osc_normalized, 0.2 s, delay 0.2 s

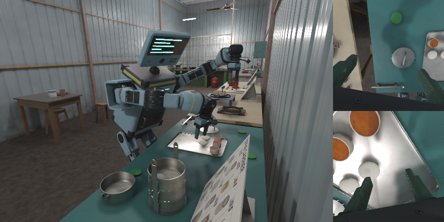R 482 -17 89, -21 3 -98, -18 -98 1, 61. L 499 390 365, -1 0 -100, 0 -100 0, 110. Base. Camera 986 -897 534, -63 72 -28, 76 65 -3

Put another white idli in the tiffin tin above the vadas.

[-0.017, 0.085, -0.039, 0.003, 0.002, -0.068, -0.11, 0.000, 0.000, 0.000, 0.000, 0.000, 0.000, -1.00, 0.000, 0.000, 0.000]
